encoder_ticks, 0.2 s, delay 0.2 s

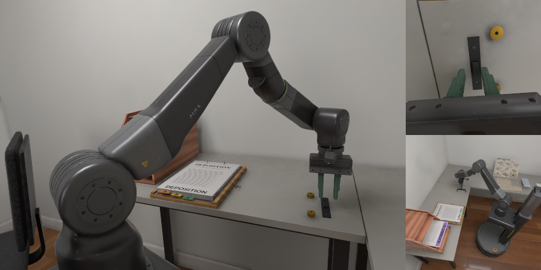R joints 12 61 59 0 60 -33, 673 -200 828, 0 0 -100, -36 93 0, 29. Torso joints 447. Base. Camera -119 -429 1209, 72 66 -23, 66 -74 -6
2188,2747,2716,2048,2729,1670,29,447,0,0,2048

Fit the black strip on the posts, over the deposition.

2181,2778,2717,2048,2697,1677,29,447,0,0,2048
